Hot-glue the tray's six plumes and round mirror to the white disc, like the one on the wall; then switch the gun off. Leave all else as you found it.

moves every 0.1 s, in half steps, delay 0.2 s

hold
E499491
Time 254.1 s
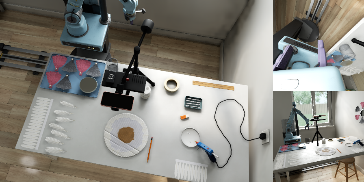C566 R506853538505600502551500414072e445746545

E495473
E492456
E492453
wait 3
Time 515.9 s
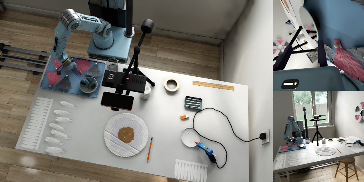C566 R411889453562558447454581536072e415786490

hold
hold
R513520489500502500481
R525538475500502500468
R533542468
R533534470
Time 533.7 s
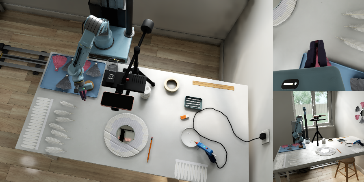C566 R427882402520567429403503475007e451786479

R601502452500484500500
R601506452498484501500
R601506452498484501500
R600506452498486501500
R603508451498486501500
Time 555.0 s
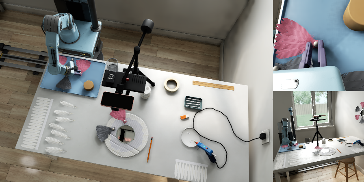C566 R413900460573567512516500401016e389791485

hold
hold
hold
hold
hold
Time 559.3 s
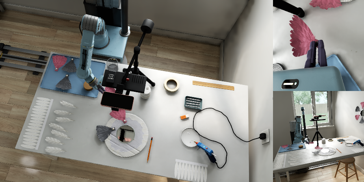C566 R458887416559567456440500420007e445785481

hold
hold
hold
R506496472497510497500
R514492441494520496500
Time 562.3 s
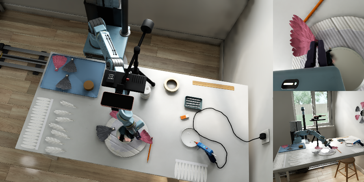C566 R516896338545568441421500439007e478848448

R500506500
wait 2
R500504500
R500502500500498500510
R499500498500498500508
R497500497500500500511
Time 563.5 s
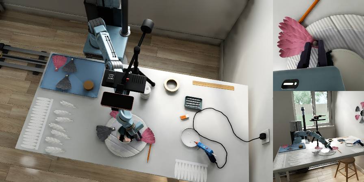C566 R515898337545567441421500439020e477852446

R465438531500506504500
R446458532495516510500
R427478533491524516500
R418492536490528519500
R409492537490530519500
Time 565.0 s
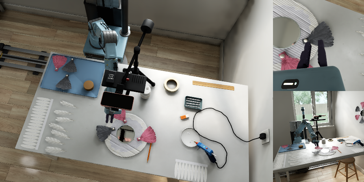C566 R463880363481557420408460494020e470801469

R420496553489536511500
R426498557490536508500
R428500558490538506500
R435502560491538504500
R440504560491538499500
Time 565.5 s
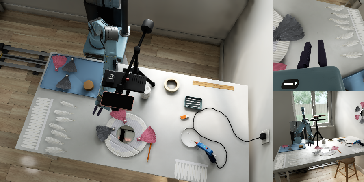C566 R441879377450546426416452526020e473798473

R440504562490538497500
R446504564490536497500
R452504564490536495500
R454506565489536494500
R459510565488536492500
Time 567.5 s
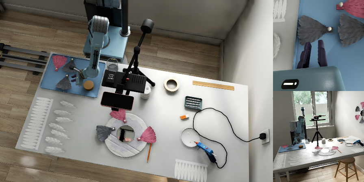C566 R399888448422562507505496600020e457786482

R494504517497510497500
R498502505
R500500500500500500500
hold
R498502501
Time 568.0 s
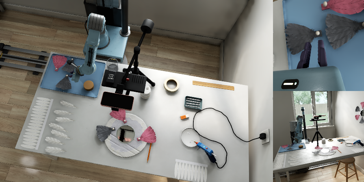C566 R397890456427567514519500598020e453784483

R483512505
R467524509
R461532511
R464534512
R475530508
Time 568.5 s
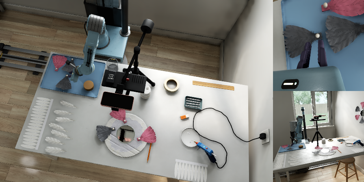C566 R393892457427567514519500598020e452786481

R486524503500500500497
R495514498
R497504493
hold
hold
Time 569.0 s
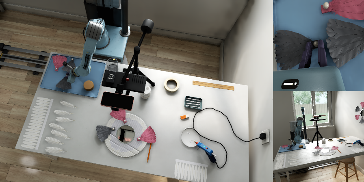C566 R387899458427567514519500598017e450791474

hold
R500500500500500500491
hold
hold
hold
hold
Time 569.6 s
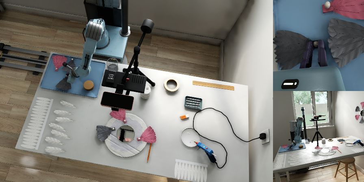C566 R387900458427567514519500598013e450792474

hold
hold
R500500500500500500490
hold
hold
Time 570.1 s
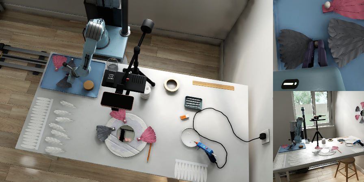C566 R387900458427567514519500598010e450792474

hold
hold
R502470499500500500504
R504444494500498500500
R519442478502486499504
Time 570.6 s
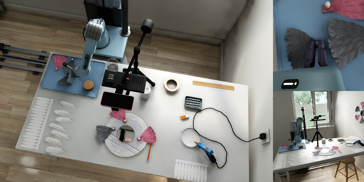C566 R387899458427567514519500598008e450792474

R537458458504474499500
R550472446502468499500
R554486440502464499500
R557494437504462500500
R556492440504464499500
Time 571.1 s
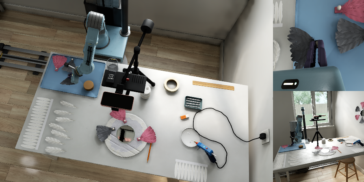C566 R395887448426567500499498600007e452783485

R558492439504464499500
R556494440504464499500
R560494438504462499500
R556492440502462499500
R558494439502462499500
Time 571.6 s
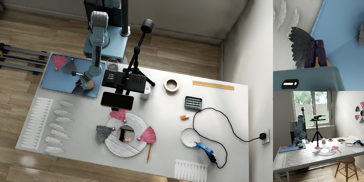C566 R411885431430568478465494593007e457783487

R559496443504464499500
R558494445504464499500
R558494445501462497500
R556496446501462497506
R559496447502462499500
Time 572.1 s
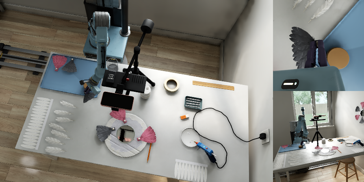C566 R427883415442570457435492575007e460783487

R559498449502464499500
R556498452501464497500
R559498453501462497500
R560498455499462498500
R558498456499462498500
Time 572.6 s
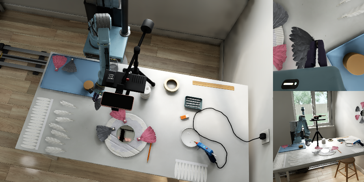C566 R443883401461571441413492548007e462785485

R557500459501464497500
R559500460501462497500
R558500460499462496500
R556500463499462496500
R556502463499462498500
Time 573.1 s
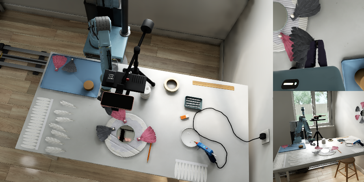C566 R459883390485572432401494514007e462787481

R557502465499462496500
R556502467499464496500
R556502467499464496500
R559502469499462496500
R555502470499462496500
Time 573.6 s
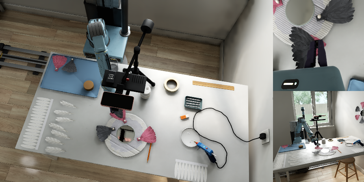C566 R474883380511571431402496480007e453791474

R556502472499462496500
R558504473499462496500
R556504472499464496500
R556504472500464496500
R554504473499462496500
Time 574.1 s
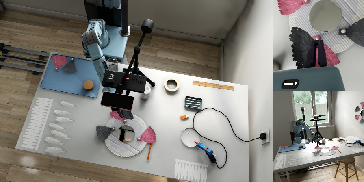C566 R490884372537570439415498447007e446800465

R554504474499462496500
R554506474499464496500
R557512476499464496500
R553520475499468496500
R543540477499478498500
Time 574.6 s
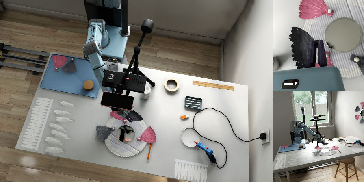C566 R505885365558568455439500421007e446813456

R533558485499488498500
R520558490
R507542495
R502522499500500500500
hold
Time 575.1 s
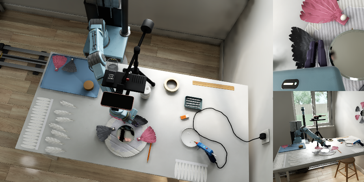C566 R514897360565567464451500413007e451830447

hold
R499502498500500500510
R499500496500500500513
R497500493
R496492495
R487472501
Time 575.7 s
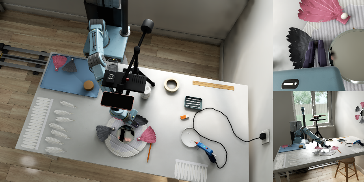C566 R514899360565567464451500413014e451832446

R478450509
R465440514501504502500
R455444516503508501500
R442470510502520499500
R426500503502530499500
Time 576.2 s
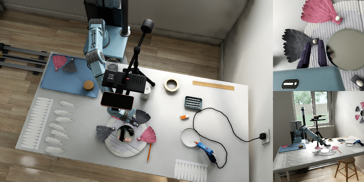C566 R509890361564567463450500413020e448824449

R420510503502534499500
R420502503500536500500
R420496503498536501500
R426492503498534501500
R443492503501526502500
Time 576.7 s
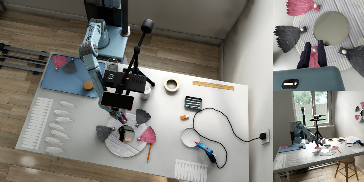C566 R490887363553567448429501429020e439813456

R462494502501518502500
R481498501
hold
hold
hold
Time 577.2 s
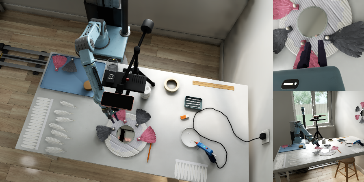C566 R476885363540567438416500446020e434807460

hold
B500507500
B500521500
B500536500
R503500501500502500500 B500547500
R500500500 B499554500
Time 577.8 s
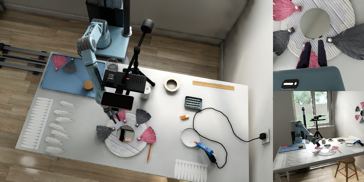C566 R482885362540567438416500446020e438807459

B499556500
B500555499
B500547499
B500538500
B500524500
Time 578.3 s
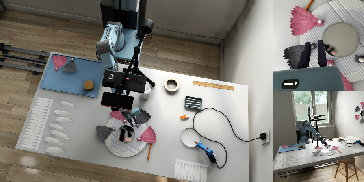C566 R510885357540567437415500447020e466807454

hold
hold
hold
hold
hold
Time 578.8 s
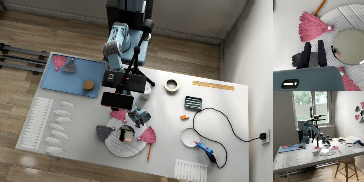C566 R518885355540567437415500447020e477807452

hold
R477500511500510500500
R451498523501522502500
R430496534501530502500
R425498538503534501500
R417500539503536503500
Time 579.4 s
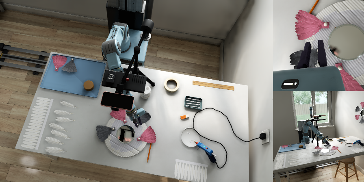C566 R513885358534567434411500454020e474804454

R417498541501538504500
R417498541501538502500
R417498541503536501500
R418498543503536503500
R420500542501536504500
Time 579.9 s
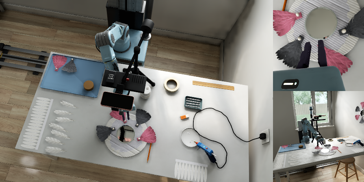C566 R491885369509569428401499486020e465796463

R418500543501538504500
R416498544503538503500
R421498544503536501500
R419500547501538502500
R422500548501538502500
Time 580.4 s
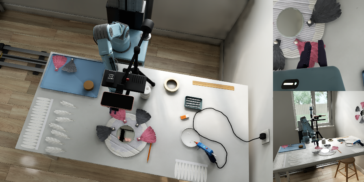C566 R469884380483570431402497520020e463790471

R424500547501538504500
R425500549501538502500
R425502551501536502500
R428500552501536502500
R428502552501538502500
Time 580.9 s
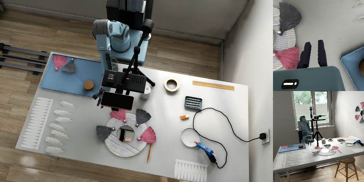C566 R447884394459570441416495553020e463786476

R431502555501538502500
R432502557501536502500
R434502556501538502500
R436504557499538503500
R437504559499538503500
